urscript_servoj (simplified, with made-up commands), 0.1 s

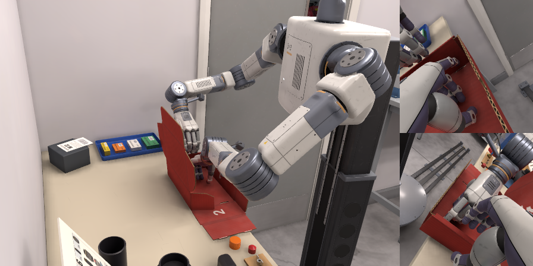R joints 12 53 -27 101 95 -83 -87, 381 -262 98, -2 9 -100, -29 95 9, 48, tips 15 15 124, 21 79 125, 4 78 125, -13 78 121, -28 96 107. L joints 49 10 -99 92 41 -38 17, 335 -157 16, -6 -6 -100, -21 98 -4, 49, tips 16 -34 122, 26 -132 108, 4 -65 124, -12 -67 122, -28 -69 109. Torso joints 791. Base. Camera 581 950 710, -17 -90 -41, -98 17 4
right: servoj([0.2179, 0.9287, -0.4654, 1.7548, 1.6565, -1.4430, -1.5164])
right: rq_move(127)
right: set_thumb([0.015, 0.015, 0.124])
right: set_index([0.021, 0.079, 0.125])
right: set_middle([0.004, 0.078, 0.125])
right: set_ring([-0.013, 0.078, 0.121])
right: set_little([-0.028, 0.096, 0.107])
left: servoj([0.8589, 0.1798, -1.7348, 1.5983, 0.7224, -0.6657, 0.2985])
left: rq_move(124)
left: set_thumb([0.016, -0.034, 0.122])
left: set_index([0.026, -0.132, 0.108])
left: set_middle([0.004, -0.065, 0.124])
left: set_ring([-0.012, -0.067, 0.122])
left: set_little([-0.028, -0.069, 0.109])
set_torso([0.791])
set_base([0.000, 0.000, 0.0000])

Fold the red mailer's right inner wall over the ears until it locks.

right: servoj([0.1920, 0.9723, -0.4452, 1.8293, 1.5829, -1.3685, -1.4183])
right: rq_move(130)
right: set_thumb([0.015, 0.016, 0.124])
right: set_index([0.021, 0.078, 0.125])
right: set_little([-0.028, 0.088, 0.109])
left: servoj([0.8494, 0.1758, -1.7416, 1.5725, 0.7237, -0.6482, 0.2895])
left: rq_move(111)
left: set_thumb([0.016, -0.034, 0.123])
left: set_index([0.028, -0.142, 0.099])
left: set_middle([0.004, -0.065, 0.125])
set_base([0.000, 0.000, 0.0002])
